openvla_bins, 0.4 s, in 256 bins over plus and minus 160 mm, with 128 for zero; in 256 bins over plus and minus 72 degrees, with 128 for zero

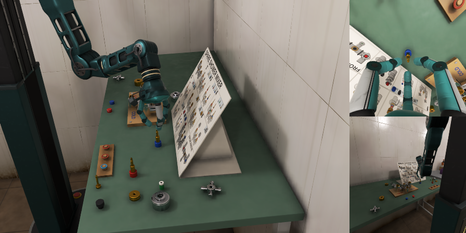R -61 21 1163, 5 86 50, -32 -46 82, 32, tips 0 -24 152, 21 12 153, -21 12 152. Base. Camera 1544, -5 -86 -50

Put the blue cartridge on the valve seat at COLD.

129 154 144 128 129 128 55 128 128 128 128 128 128 128 128 128 128 128 128
